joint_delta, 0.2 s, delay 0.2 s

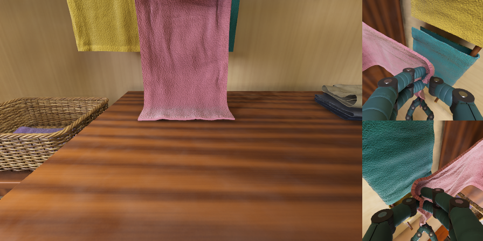R joints 100 67 -48 97 -101 52 40, 674 -100 1092, 65 55 -52, -62 -1 -79, 0, tips 0 -6 145, 12 5 147, -12 5 147. L joints 114 73 -70 98 -92 39 41, 670 97 1097, 64 -58 -50, 61 0 79, 0, tips 0 7 145, 12 -3 148, -12 -3 147. Torso joints 396. Base. Head 0 24. Camera 190 0 955, 91 0 -41, 0 -100 0

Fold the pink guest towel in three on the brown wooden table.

R490461486429510490455500t500525485i500478488m500481490 L477455495426526498449500t500475484i500523487m500520489 B500500500
